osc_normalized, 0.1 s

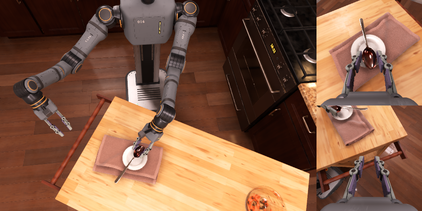R 638 -424 1041, 49 39 -78, 62 -79 -1, 30. L 747 -104 972, 44 -55 -71, -81 -59 -4, 42. Camera 1002 -78 1948, -44 8 -90, 11 99 3

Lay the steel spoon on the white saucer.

[0.000, 0.000, 0.000, 0.000, 0.000, 0.000, 0.44, 0.000, 0.000, 0.000, 0.000, 0.000, 0.000, -0.08]
